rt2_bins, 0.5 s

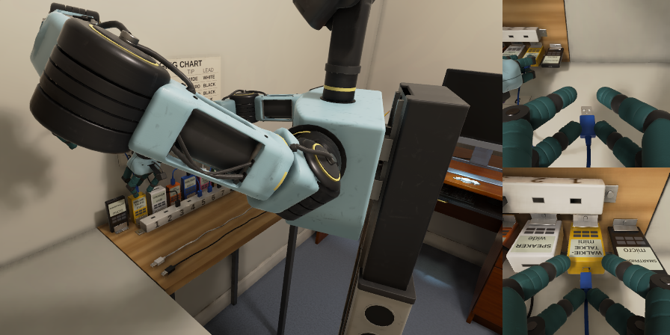R 580 -16 126, 36 -10 -93, 32 95 2, 27, tips 19 -22 131, 19 22 131, -19 8 131, -19 -9 131. L 543 189 356, 37 -15 -92, 37 93 0, 17, tips 19 17 131, 19 -16 131, -19 -12 130, -19 16 131. Base. Camera 10 636 579, 29 -86 -42, -94 -34 5

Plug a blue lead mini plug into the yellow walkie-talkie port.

0 128 128 120 128 128 128 192 128 128 128 128 128 128 128 128 128 128 128 128 128 128 128 128 128 128 217 128 128 128 128 128 128 128 128 128 128 128 128 128 128 128
